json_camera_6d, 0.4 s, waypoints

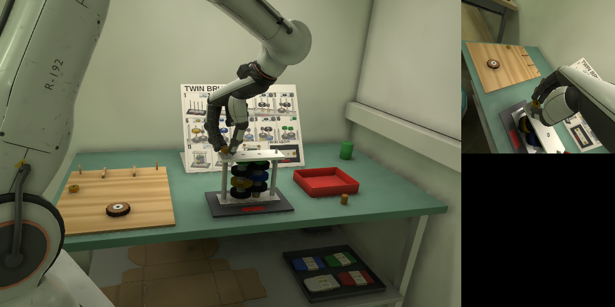R -11 -21 847, -5 93 36, -74 -27 62, 18, tips 21 47 176, 34 86 177, 9 88 178, -15 61 80, -31 59 72. Base. Camera 459, 5 -93 -36
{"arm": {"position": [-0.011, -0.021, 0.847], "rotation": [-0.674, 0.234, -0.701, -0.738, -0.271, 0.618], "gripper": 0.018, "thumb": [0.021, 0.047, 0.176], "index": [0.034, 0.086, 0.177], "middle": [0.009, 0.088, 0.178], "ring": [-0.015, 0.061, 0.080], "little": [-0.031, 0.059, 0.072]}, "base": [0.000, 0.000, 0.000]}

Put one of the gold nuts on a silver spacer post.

{"arm": {"position": [-0.011, -0.017, 0.848], "rotation": [-0.674, 0.235, -0.701, -0.738, -0.271, 0.618], "gripper": 0.003, "thumb": [0.022, 0.054, 0.174], "index": [0.033, 0.083, 0.176], "middle": [0.009, 0.083, 0.176], "ring": [-0.015, 0.061, 0.079], "little": [-0.030, 0.059, 0.073]}, "base": [0.000, 0.000, 0.000]}
